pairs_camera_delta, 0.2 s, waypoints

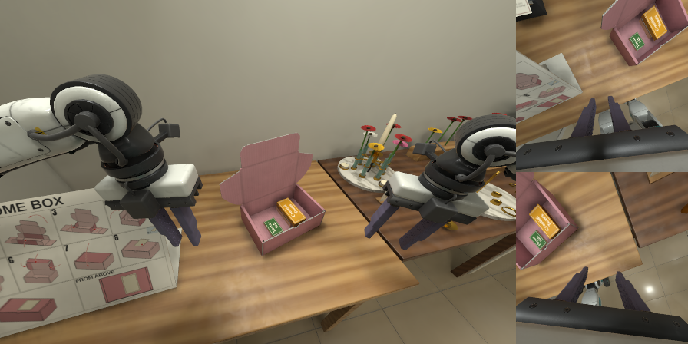R 305 153 408, -8 77 64, 94 27 -20, 66. L -146 133 347, 9 78 61, 100 -6 -7, 30. Camera 537, 0 -79 -62

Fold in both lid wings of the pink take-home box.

R: position x=+0 y=+19 z=+15 | L: position x=+0 y=+19 z=+15
